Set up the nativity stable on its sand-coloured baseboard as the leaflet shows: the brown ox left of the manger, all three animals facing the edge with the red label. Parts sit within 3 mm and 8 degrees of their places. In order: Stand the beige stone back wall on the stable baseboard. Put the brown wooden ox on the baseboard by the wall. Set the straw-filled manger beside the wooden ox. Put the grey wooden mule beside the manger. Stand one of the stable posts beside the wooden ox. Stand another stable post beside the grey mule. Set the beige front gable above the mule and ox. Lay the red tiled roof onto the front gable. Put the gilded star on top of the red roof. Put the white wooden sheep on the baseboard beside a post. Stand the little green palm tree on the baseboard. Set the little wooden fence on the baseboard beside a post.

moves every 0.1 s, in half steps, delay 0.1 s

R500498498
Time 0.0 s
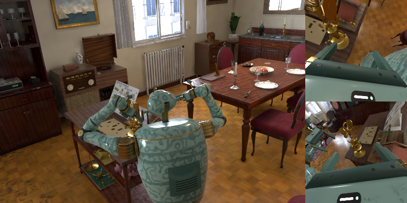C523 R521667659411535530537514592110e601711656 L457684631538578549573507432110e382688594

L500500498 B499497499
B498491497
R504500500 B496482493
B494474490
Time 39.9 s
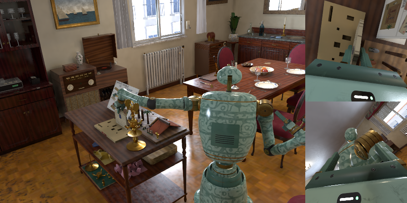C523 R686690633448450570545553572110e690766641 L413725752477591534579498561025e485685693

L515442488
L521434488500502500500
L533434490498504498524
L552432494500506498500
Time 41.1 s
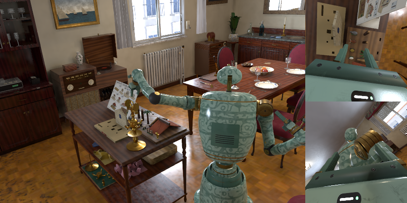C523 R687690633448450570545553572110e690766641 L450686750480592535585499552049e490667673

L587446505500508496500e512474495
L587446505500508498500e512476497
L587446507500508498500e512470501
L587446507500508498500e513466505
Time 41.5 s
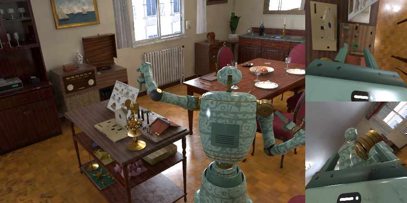C523 R687690633448450570545553572110e690766641 L472673751483592535588498547049e494659671

L585448507500506498500e515466508
L587448507500506498500e517464512
L587446507500508498500e516464516
L587444505500508498500e511470525
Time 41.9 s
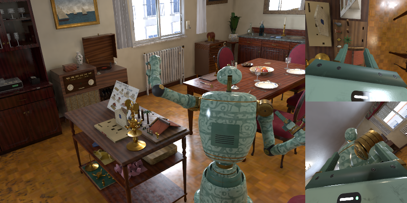C523 R687690633448450570545553572110e690767640 L488663752484592535590499543049e497653672

L577452504500506498500e509474525
L561462506500506498500e512476519
L541474504
hold
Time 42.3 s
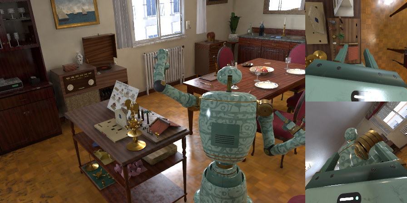C523 R687690633448450570545553572110e690766641 L504653753486593535592499539049e500646677

hold
hold
hold
hold
B498500499
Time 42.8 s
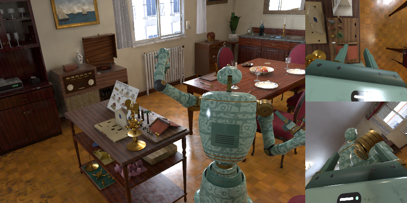C523 R687690633448450570545553572110e690767640 L505653753487593535592498539049e501645677

B494501496
L500498498 B489502494
B485502491
B481503489
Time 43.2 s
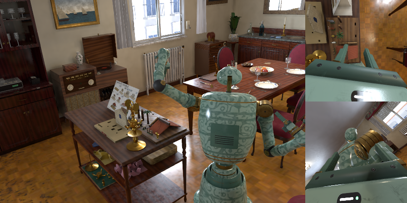C523 R685690628449450570546553571110e689767637 L505653752487593536593498537049e500645676

B477504487
B473504484
B468505481
B464506479
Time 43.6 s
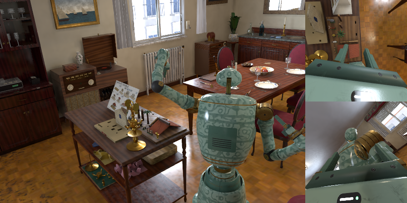C523 R679690616452450572550553569110e684767625 L504653747489593536594498533049e496645672

B461506477
B457507475
B453508473
B450508471
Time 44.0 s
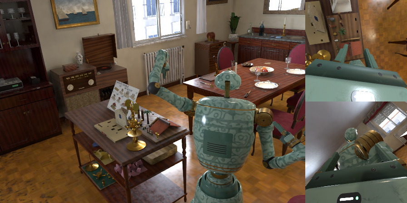C523 R666690592458450576555553565110e670767599 L503653737492593537597498525049e488645662

B447509469
B444510467
B441510466
B439510465
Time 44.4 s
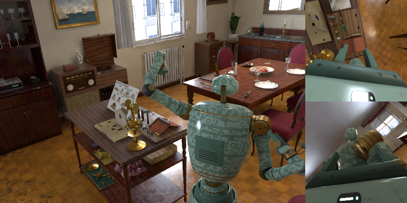C523 R651690568465450580560553559110e658767579 L501653727495593537599498517049e481645655

B437511463
B434512461
B432512460
B431512460
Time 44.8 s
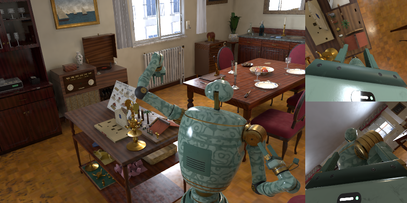C523 R624690535476450583568553551110e630767541 L496653712500593538600498504049e466645643

B430512459
L500500500 B428513458
B427513458
B427513458
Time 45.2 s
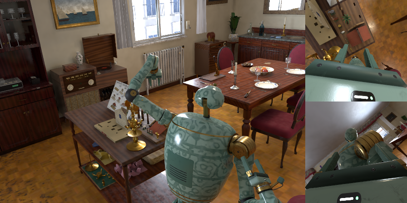C523 R598690510485450586573553543110e608767519 L491652700504593538600499493049e454645636

B427513457
B427513457
B427514457
B427514457
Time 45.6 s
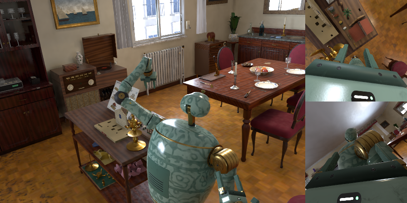C523 R559690482498450587579553532110e566767486 L481652685510593537598498478049e434645626

B427513458
B429512459
B430512459
B431512460
